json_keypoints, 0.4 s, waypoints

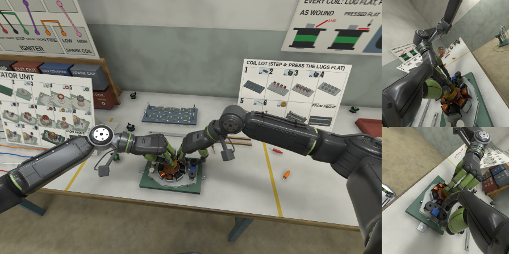R 430 -49 863, 1 0 -100, 15 99 0, 33, tips 15 23 124, 24 71 125, 6 70 125, -10 40 66, -21 39 59. L 422 31 884, -2 -48 -88, 3 88 -48, 0, tips 16 -47 122, 24 -51 126, 6 -48 124, -10 -42 58, -22 -41 53. Base. Head -6 46. Camera 103 -8 1377, 69 -7 -72, -10 -100 0
{"right": {"points": [429.6, -49.4, 983.3, 426.3, -75.0, 863.2, 434.3, -23.0, 863.4], "thumb": [14.7, 22.9, 124.3], "index": [24.1, 70.7, 124.9], "middle": [6.5, 70.4, 125.3], "ring": [-10.0, 40.1, 66.0], "little": [-21.1, 39.1, 59.4]}, "left": {"points": [423.8, 88.3, 989.0, 421.8, 39.7, 878.8, 421.2, 22.2, 888.4], "thumb": [15.7, -47.3, 122.4], "index": [23.9, -51.1, 125.9], "middle": [6.2, -47.8, 124.3], "ring": [-9.7, -42.1, 57.5], "little": [-21.8, -41.0, 52.7]}, "base": [0.0, 0.0, 0.000], "head": [-0.099, 0.799]}

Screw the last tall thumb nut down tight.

{"right": {"points": [429.3, -49.1, 981.9, 430.0, -74.6, 861.8, 430.8, -22.3, 862.1], "thumb": [14.8, 22.6, 124.5], "index": [24.1, 71.1, 125.0], "middle": [6.5, 70.2, 125.3], "ring": [-10.1, 39.8, 65.6], "little": [-21.2, 39.1, 59.0]}, "left": {"points": [423.4, 88.2, 986.1, 421.2, 40.0, 875.8, 420.5, 22.4, 885.3], "thumb": [16.5, -52.1, 120.6], "index": [22.5, -45.6, 123.4], "middle": [6.0, -45.4, 123.0], "ring": [-9.8, -42.2, 57.3], "little": [-21.5, -41.0, 52.8]}, "head": [-0.099, 0.801]}
